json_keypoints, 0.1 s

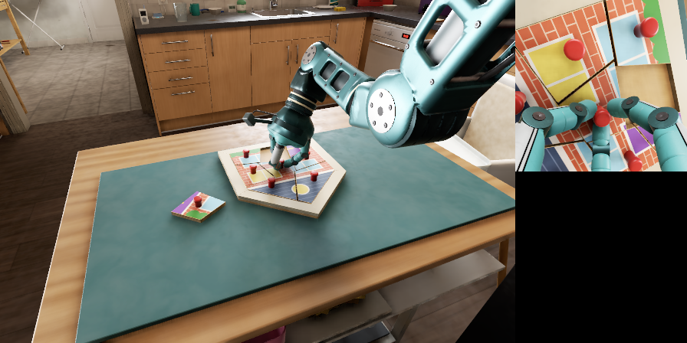R 506 -21 43, 31 2 -95, 52 -84 16, 13, tips 0 -14 152, 14 8 153, -13 7 152. Base. Camera -10 289 436, 74 -35 -58, -44 -90 -1
{"arm": {"points": [467.8, -23.0, 156.5, 496.8, -6.8, 40.0, 514.2, -34.8, 45.2], "thumb": [0.0, -13.9, 151.8], "index": [14.0, 8.1, 152.5], "middle": [-12.9, 7.5, 152.2]}, "base": [0.0, 0.0, 0.000]}

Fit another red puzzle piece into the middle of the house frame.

{"arm": {"points": [468.2, -23.0, 155.2, 496.0, -5.0, 38.3, 515.6, -36.6, 44.2], "thumb": [0.0, -16.9, 151.8], "index": [15.9, 9.1, 152.5], "middle": [-14.5, 8.2, 152.2]}, "base": [-0.2, 0.0, 0.000]}
